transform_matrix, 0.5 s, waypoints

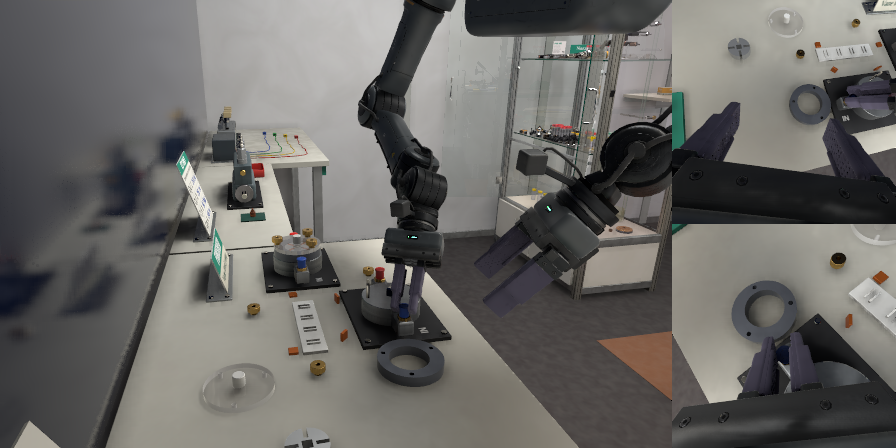R 334 78 912, 46 47 -75, 71 -71 -1, 17. L 331 264 1030, 55 -38 -74, -57 -82 0, 94. Base. Camera 742 680 1299, -41 -85 -33, -90 43 -1
right matrix: 0.532 0.708 0.465 0.334 0.527 -0.706 0.472 0.078 0.662 -0.007 -0.749 0.912; gripper: 0.017
left matrix: 0.609 -0.573 0.548 0.331 -0.426 -0.819 -0.384 0.264 0.669 0.001 -0.743 1.030; gripper: 0.094
base: 0.000 0.000 0.000

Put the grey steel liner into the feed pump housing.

right matrix: 0.531 0.707 0.467 0.334 0.530 -0.707 0.468 0.077 0.661 -0.001 -0.750 0.914; gripper: 0.032
left matrix: 0.609 -0.573 0.548 0.331 -0.425 -0.819 -0.384 0.263 0.669 0.001 -0.743 1.030
